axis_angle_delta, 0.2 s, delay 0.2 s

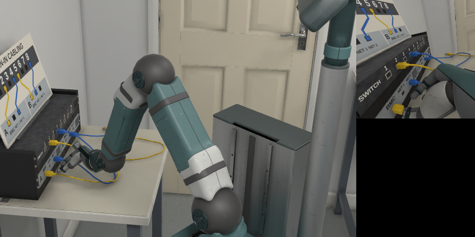R 74 -609 82, 53 -63 -56, -76 -65 0, 10, tips 15 29 124, 15 65 125, 6 44 74. Base. Camera 840 636 949, -64 -63 -44, -70 71 1

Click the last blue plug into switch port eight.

position: 0.8 -1.1 -2.1; rotation: 0.00 0.00 1.00 0.5; thumb: 0.0 0.0 0.0; index: 0.0 0.0 0.0; middle: 0.0 0.0 0.0
base: 0.0 0.0 0.0
